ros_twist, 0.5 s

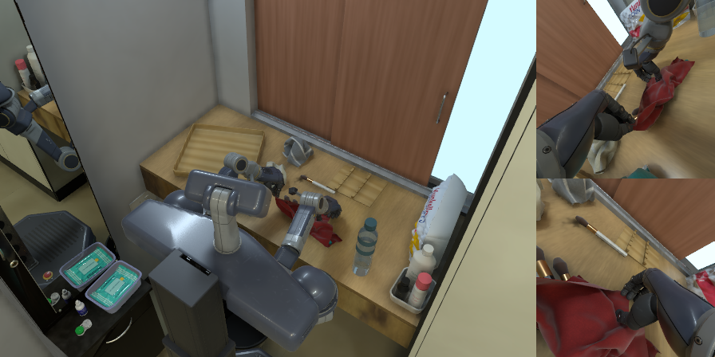R 606 50 813, 3 0 -100, 100 -3 3, 27, tips 15 26 124, 21 68 126, 4 68 126, -13 69 122, -27 70 109. L 538 226 895, 12 -9 -99, -80 58 -15, 0, tips 14 -41 125, 25 -48 125, 4 -48 126, -12 -47 121, -28 -49 110. Base. Camera -453 -498 2235, 55 43 -72, 60 -80 -1

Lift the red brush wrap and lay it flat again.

right_twist: {linear: {x: -0.001, y: 0.001, z: -0.002}, angular: {x: 0.01, y: 0.08, z: 0.00}}
right_gripper: {position: 0.015}
right_thumb: {thumb_x: 0.001, thumb_y: 0.023, thumb_z: -0.005}
right_index: {index_x: 0.000, index_y: -0.012, index_z: -0.004}
right_middle: {middle_x: 0.000, middle_y: -0.008, middle_z: -0.003}
right_ring: {ring_x: 0.000, ring_y: -0.015, ring_z: 0.000}
right_little: {little_x: 0.000, little_y: -0.014, little_z: 0.000}
left_twist: {linear: {x: 0.000, y: 0.000, z: 0.000}, angular: {x: 0.00, y: 0.00, z: 0.00}}
left_gripper: {position: 0.000}
left_thumb: {thumb_x: 0.000, thumb_y: 0.000, thumb_z: 0.000}
left_index: {index_x: 0.000, index_y: 0.000, index_z: 0.000}
left_middle: {middle_x: 0.000, middle_y: 0.000, middle_z: 0.000}
left_ring: {ring_x: 0.000, ring_y: 0.000, ring_z: 0.000}
left_little: {little_x: 0.000, little_y: 0.000, little_z: 0.000}
cmd_vel: {linear: {x: 0.000, y: 0.000}, angular: {z: 0.000}}
